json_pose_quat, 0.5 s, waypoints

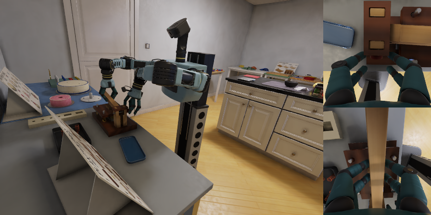R 484 -150 138, -1 -5 -100, -99 -16 2, 23, tips 19 -20 130, 19 20 131, -19 20 130, -19 -20 131. L 393 34 117, 33 8 -94, 21 -98 0, 45, tips 19 31 131, 19 -31 131, -19 -31 131, -19 31 131. Base. Camera 616 859 494, -43 -82 -38, -90 44 7
{"right": {"position": [0.484, -0.150, 0.138], "rotation": [0.023, 0.760, -0.649, 0.015], "gripper": 0.023, "thumb": [0.019, -0.020, 0.130], "index": [0.019, 0.020, 0.131], "middle": [-0.019, 0.020, 0.130], "ring": [-0.019, -0.020, 0.131]}, "left": {"position": [0.393, 0.034, 0.117], "rotation": [0.020, -0.979, -0.106, -0.170], "gripper": 0.045, "thumb": [0.019, 0.031, 0.131], "index": [0.019, -0.031, 0.131], "middle": [-0.019, -0.031, 0.131], "ring": [-0.019, 0.031, 0.131]}, "base": [0.000, 0.000, 0.000]}

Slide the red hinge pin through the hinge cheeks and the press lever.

{"right": {"position": [0.496, -0.146, 0.126], "rotation": [-0.001, 0.780, -0.625, -0.009], "gripper": 0.009, "thumb": [0.019, 0.000, 0.122], "index": [0.019, -0.013, 0.113], "middle": [-0.019, -0.013, 0.111], "ring": [-0.019, 0.011, 0.115]}}
